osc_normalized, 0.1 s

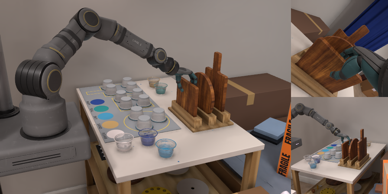R 656 209 154, 26 0 -96, 96 0 26, 38, tips 13 14 105, 20 65 105, 6 65 105. Base. Camera 53 -870 616, 33 86 -38, 94 -35 0

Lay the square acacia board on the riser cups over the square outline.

[0.000, 0.000, 0.000, 0.000, 0.000, 0.000, 0.13, -0.001, 0.019, 0.000, 0.000, -0.018, 0.000, 0.003, -0.014, 0.000, 0.000, 0.000, 0.000]
